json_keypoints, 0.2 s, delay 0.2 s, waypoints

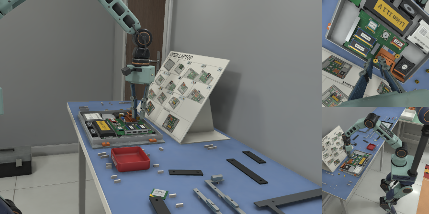R 554 -138 45, 1 0 -100, -50 86 0, 20. Base. Camera -89 -987 329, 65 73 -23, 76 -65 7
{"arm": {"points": [552.7, -138.8, 164.9, 563.7, -155.6, 45.0, 543.6, -121.1, 44.9]}, "base": [0.0, 0.0, 0.000]}

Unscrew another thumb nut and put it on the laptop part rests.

{"arm": {"points": [551.7, -138.9, 164.8, 557.6, -147.2, 44.8, 547.5, -130.0, 44.8]}, "base": [0.5, 0.4, 0.000]}
